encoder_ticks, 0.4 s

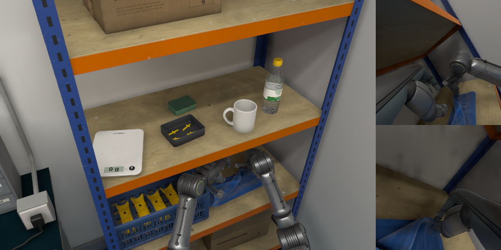R joints 71 38 70 9 -98 25, 851 -479 563, 20 -9 -98, 84 -49 22, 0, tips 16 44 149, 20 61 150, 7 54 75, -12 51 66, -26 50 60. L joints 99 -5 49 46 -66 -7, 756 -281 715, 23 -52 -82, -46 68 -57, 25, tips 18 -26 148, 18 -86 149, 7 -52 89, -12 -48 79, -25 -46 70. Torso joints 31. Camera -6 252 1682, 71 -34 -62, -45 -89 -2
2855,2483,2847,2152,931,2333,0,16,44,149,20,61,150,7,54,75,-12,51,66,-26,50,60,3169,1995,2606,2566,1292,1964,25,18,-26,148,18,-86,149,7,-52,89,-12,-48,79,-25,-46,70,31

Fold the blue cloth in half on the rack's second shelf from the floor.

2851,2481,2840,2156,927,2335,29,17,23,147,18,89,150,7,50,86,-12,48,75,-25,46,71,3045,1964,2923,2456,1177,2078,25,18,-26,148,18,-86,150,7,-52,89,-12,-48,79,-25,-46,71,31
